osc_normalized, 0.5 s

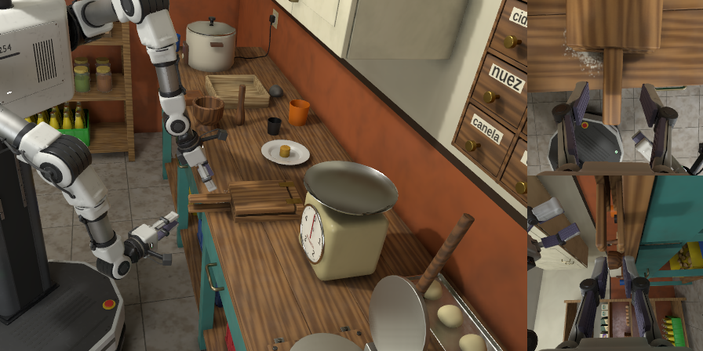R 508 105 854, 9 100 4, -4 5 -100, 19. L 553 225 951, 34 29 -89, 65 -76 0, 62. Camera 1195 -795 1754, -35 76 -54, 87 48 10

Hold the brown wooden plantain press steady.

[0.006, 0.045, -0.044, -0.031, -0.039, 0.026, 0.61, 0.000, 0.000, 0.000, 0.000, 0.000, 0.000, -0.29]
